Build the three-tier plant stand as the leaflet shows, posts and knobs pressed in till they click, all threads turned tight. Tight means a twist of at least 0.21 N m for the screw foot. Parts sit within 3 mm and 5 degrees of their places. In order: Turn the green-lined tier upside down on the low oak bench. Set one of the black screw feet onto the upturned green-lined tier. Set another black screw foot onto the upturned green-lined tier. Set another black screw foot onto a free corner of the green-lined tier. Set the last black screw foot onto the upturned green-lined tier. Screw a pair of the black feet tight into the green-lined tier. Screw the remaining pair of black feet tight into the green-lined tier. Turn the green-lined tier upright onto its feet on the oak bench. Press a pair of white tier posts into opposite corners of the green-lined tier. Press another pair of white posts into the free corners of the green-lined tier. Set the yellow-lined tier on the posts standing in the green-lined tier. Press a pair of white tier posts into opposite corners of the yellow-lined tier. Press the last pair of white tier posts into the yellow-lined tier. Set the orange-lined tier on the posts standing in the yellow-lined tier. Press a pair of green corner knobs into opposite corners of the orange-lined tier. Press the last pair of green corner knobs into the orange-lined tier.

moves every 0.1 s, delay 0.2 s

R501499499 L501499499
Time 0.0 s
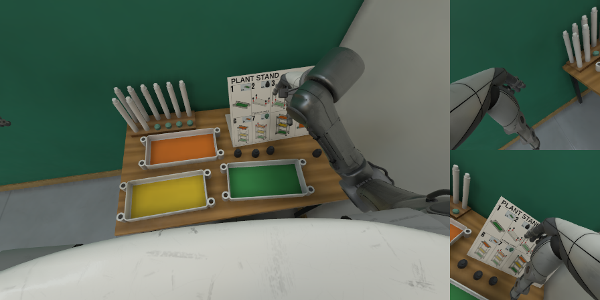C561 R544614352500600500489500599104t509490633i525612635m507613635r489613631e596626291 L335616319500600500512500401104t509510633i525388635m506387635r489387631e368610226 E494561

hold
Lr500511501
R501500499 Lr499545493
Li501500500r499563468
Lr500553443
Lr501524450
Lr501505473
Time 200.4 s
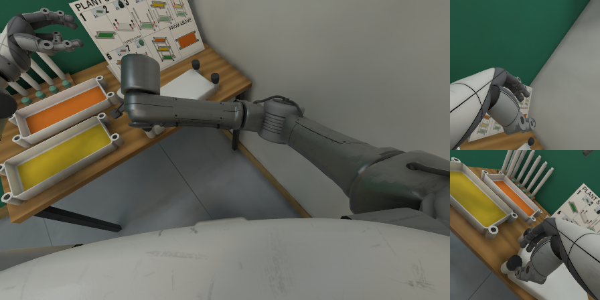C561 R432622346500600500422500563042t514522634i525580635m507580635r489543571e536600326 L402568364585516551547523415046t514480634i526418636m506418635r489456571e366608237 E494561

L454496479504494483500
L460497481503494485500
L470496486503496489500
L480497490502497492500
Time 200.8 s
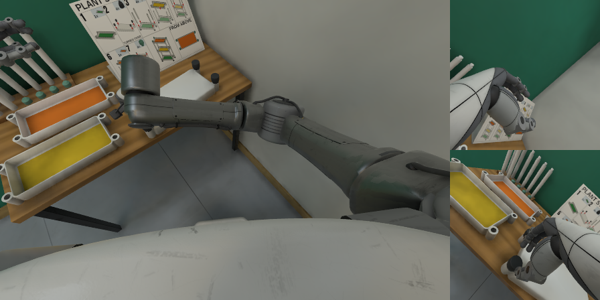C561 R432622346500600500422500563042t514522634i525580635m507580635r489543571e536600326 L381566356580492559560515421046t513480634i526418636m506418635r489456571e368609224 E494561

L490498495
hold
hold
hold
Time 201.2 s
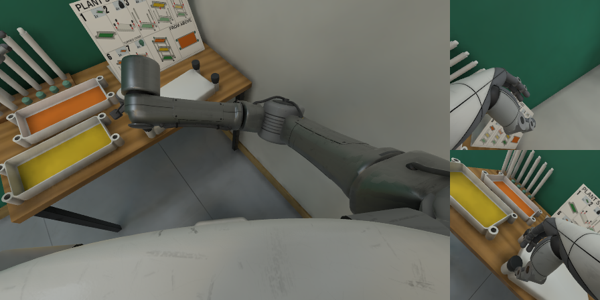C561 R432622346500600500422500563042t514522634i525580635m507580635r489543571e536600326 L373565352577483562564510424046t513480634i526418636m506418635r489456571e368609221 E494561

hold
hold
L502498499
L503498500
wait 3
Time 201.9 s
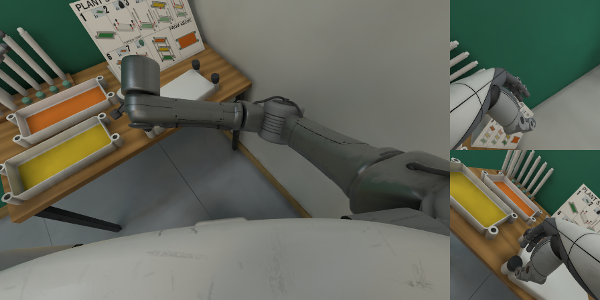C561 R432622346500600500422500563042t514522634i525580635m507580635r489543571e536600326 L374565353577483562564510424046t513480634i526418636m506418635r489456571e368609222 E494561

R501504499
R502510499t500501500i500499500m500498500
R502515499t501505500i500496500m500495500
R502515499
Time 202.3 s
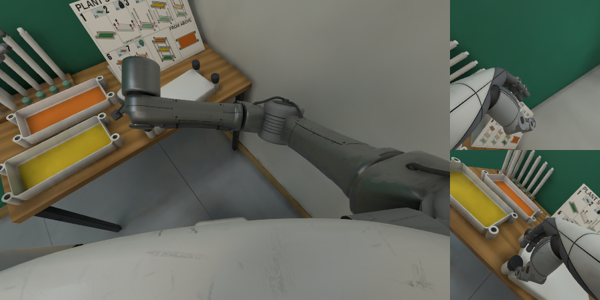C561 R432624346500600500422500563041t514522634i525580635m507579635r489543571e537601326 L374565353577483562564510423046t513480634i526418636m506418635r489456571e368609222 E494561

R502513499i500496500m500495500
R502509499t500503500i500496500m500495500
R502505499t500499500i500496500m500495500
R501502499499500500500i500496500m500498500
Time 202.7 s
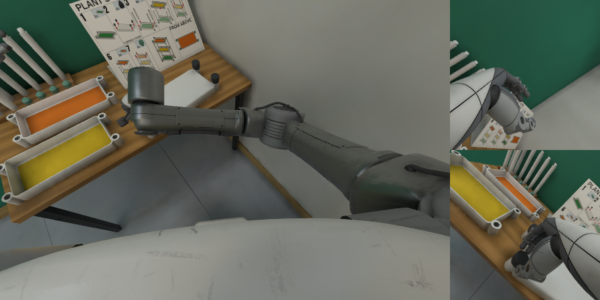C561 R433630346500600500422500563031t515526634i525574635m507573635r489543571e538604324 L374565353577483562564510423046t513480634i526418636m506418635r489456571e368609222 E494561

Rt500501500i500501500
R501500499t501511498i500497499m500495498r500500499
Rt502520495i499493498m500491496r500500497
Rt502526492i499489497m500488495
